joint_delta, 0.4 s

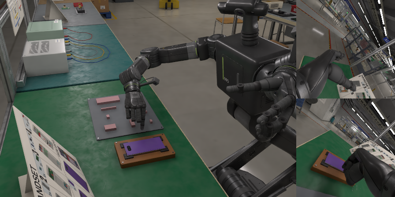R joints 84 29 -77 91 112 -39 -40, 521 69 68, 6 45 -89, 10 89 45, 0, tips 21 44 80, 17 48 124, 6 43 74, -10 40 66, -23 39 60. L joints 17 76 46 133 41 -95 133, 417 495 381, 99 -6 -15, -4 -99 11, 96, tips 15 12 123, 21 -106 124, 4 -106 125, -13 -107 122, -28 -104 102. Torso joints 180. Base. Camera 752 903 665, -26 -84 -48, -96 30 0

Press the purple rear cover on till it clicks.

R348619615612559606399500t500500500i500500500m500500500r500500501l500500500 L499499500499499501500500 B500500500
